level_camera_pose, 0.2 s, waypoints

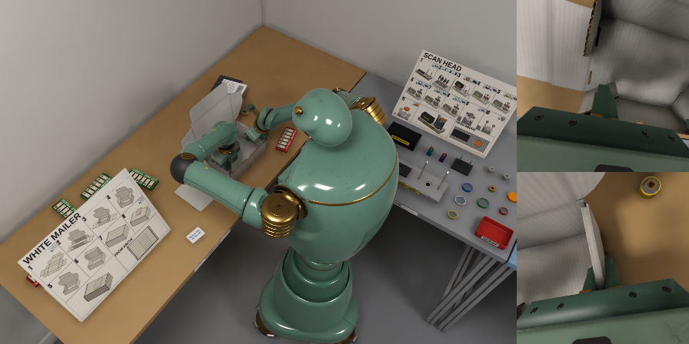R -33 1415 1222, -38 87 30, 63 0 78, 9. L -119 1380 1037, -2 100 3, 61 -1 79, 0. Base. Camera 2301, 0 81 59, 100 0 0
R492854555462587530563500578009 L470845509498600503561499579000 B500500500

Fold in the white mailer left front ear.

R492855556461587531563500578008 L463845505
